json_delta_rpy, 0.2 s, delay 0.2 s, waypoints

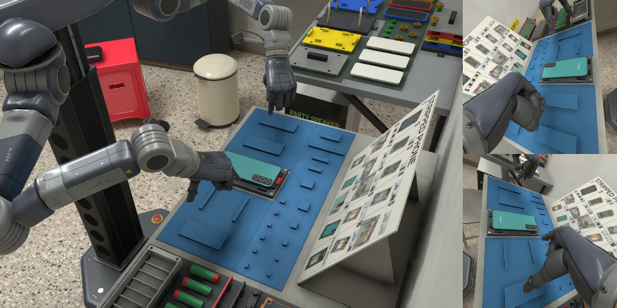R 419 -123 105, -4 10 -99, 58 81 6, 71, tips 15 -12 123, 15 104 124, 6 43 74, -10 41 66, -21 39 60. L 421 191 103, -4 -10 -99, -57 82 -6, 0, tips 21 -44 81, 17 -48 124, 6 -44 74, -10 -40 66, -22 -39 60. Base. Camera 798 -706 834, -36 64 -67, 89 46 -5

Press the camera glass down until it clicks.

{"right": {"position": {"x": 0.7, "y": 0.0, "z": -0.8}, "rotation": {"roll": -0.6, "pitch": 0.1, "yaw": 0.7}, "thumb": {"thumb_x": 0.0, "thumb_y": 0.0, "thumb_z": 0.5}, "index": {"index_x": -0.2, "index_y": 1.5, "index_z": -0.4}, "middle": {"middle_x": 0.0, "middle_y": 0.0, "middle_z": 0.1}, "ring": {"ring_x": 0.0, "ring_y": 0.1, "ring_z": 0.2}, "little": {"little_x": 0.3, "little_y": -0.1, "little_z": -0.1}}, "left": {"position": {"x": -2.0, "y": 7.1, "z": 1.4}, "rotation": {"roll": 0.2, "pitch": 0.2, "yaw": 0.0}, "thumb": {"thumb_x": 0.2, "thumb_y": 0.5, "thumb_z": 0.3}, "index": {"index_x": 0.0, "index_y": -0.9, "index_z": 0.9}, "middle": {"middle_x": 0.1, "middle_y": 0.2, "middle_z": 0.4}, "ring": {"ring_x": 0.0, "ring_y": 0.0, "ring_z": -0.1}, "little": {"little_x": -0.2, "little_y": 0.3, "little_z": 0.5}}, "base": {"forward": -0.6, "left": 0.1, "turn_left": 0.0}}
